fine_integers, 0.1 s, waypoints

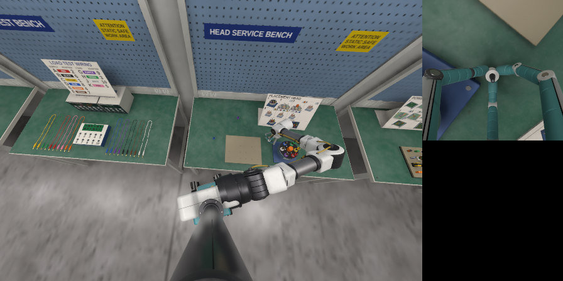R 327 -635 14, 0 0 -100, 97 -25 0, 12, tips 0 -13 199, 10 6 199, -11 7 199. Base. Camera 28 -28 1180, 35 -9 -93, -26 -96 -1
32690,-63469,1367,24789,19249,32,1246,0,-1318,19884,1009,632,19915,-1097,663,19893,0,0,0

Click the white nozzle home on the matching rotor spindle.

31511,-63779,6381,24848,19208,51,2,0,-600,19663,98,91,19582,-188,128,19568,55,-35,6
